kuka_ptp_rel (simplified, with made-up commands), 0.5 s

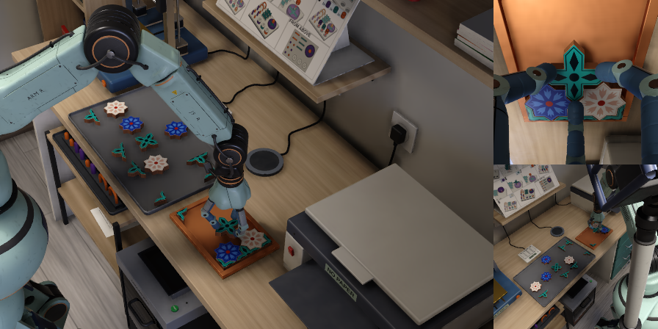R joints 31 43 96 8 35 -8, 437 -272 55, 0 2 -100, 87 -49 -1, 44, tips 0 -29 146, 27 15 146, -26 15 146. Torso joints 288. Base. Camera -239 -1265 1372, 43 59 -68, 82 -57 3

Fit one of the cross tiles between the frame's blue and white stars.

PTP_REL {A1 -0.02, A2 1.17, A3 -0.27, A4 0.17, A5 -0.90, A6 -0.20}
GRIP(29.0)
